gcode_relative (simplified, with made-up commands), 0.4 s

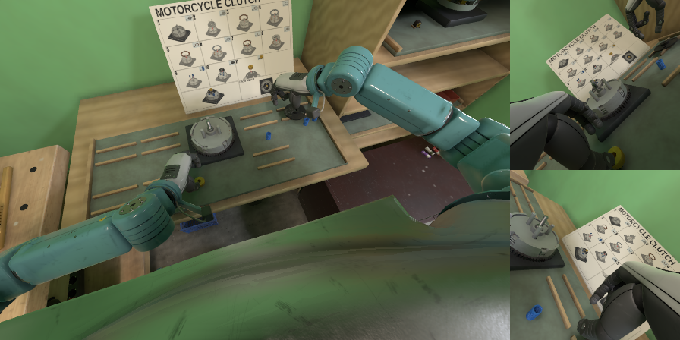R 502 -220 109, 17 6 -98, 86 47 18, 16, tips 15 25 124, 16 68 125, 6 43 74. L 376 66 67, 26 -15 -95, -95 16 -28, 39, tips 15 -20 124, 24 -74 125, 7 -74 125. Base. Camera 113 -19 530, 44 -14 -89, -29 -96 0

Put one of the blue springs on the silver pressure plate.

T1 G91 G1 X-2.0 Y-50.9 Z-12.0 A1.3 B-3.5 C-15.1 S15.9
T2 G91 G1 X0.0 Y0.0 Z0.0 A0.0 B0.0 C0.0 S38.6
